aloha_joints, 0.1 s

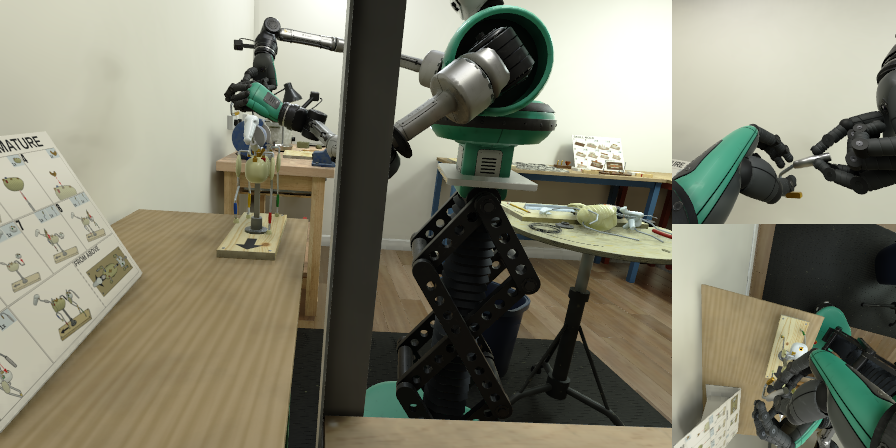R joints 106 27 -102 57 -49 79 -48, 602 -49 1214, 16 90 -40, -20 -36 -91, 4, tips 15 37 124, 24 56 126, 6 56 125, -10 43 56, -22 42 51. L joints 49 21 -67 97 129 66 -52, 606 4 1188, 91 -34 -23, -39 -55 -74, 17, tips 15 -31 125, 24 -63 126, 6 -62 126, -10 -40 66, -22 -39 59. Torso joints 369. Base. Camera 177 1103 1190, 12 -96 -26, -99 -15 7
[0.858, 0.368, -1.161, 1.692, 2.245, 1.159, -0.916, 0.17, 0.015, -0.031, 0.125, 0.024, -0.063, 0.126, 0.006, -0.062, 0.126, -0.010, -0.040, 0.066, -0.022, -0.039, 0.059, 1.857, 0.468, -1.779, 0.988, -0.858, 1.371, -0.834, 0.04, 0.015, 0.037, 0.124, 0.024, 0.056, 0.126, 0.006, 0.056, 0.125, -0.010, 0.043, 0.056, -0.022, 0.042, 0.051, 0.369, 0.000, 0.000, 0.000]

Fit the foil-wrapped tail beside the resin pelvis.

[0.857, 0.369, -1.161, 1.693, 2.245, 1.160, -0.916, 0.16, 0.015, -0.033, 0.125, 0.024, -0.061, 0.126, 0.006, -0.060, 0.126, -0.010, -0.040, 0.065, -0.021, -0.040, 0.059, 1.857, 0.468, -1.779, 0.988, -0.858, 1.371, -0.835, 0.00, 0.015, 0.052, 0.118, 0.022, 0.045, 0.121, 0.006, 0.051, 0.123, -0.011, 0.044, 0.056, -0.022, 0.042, 0.051, 0.369, 0.000, 0.000, 0.000]
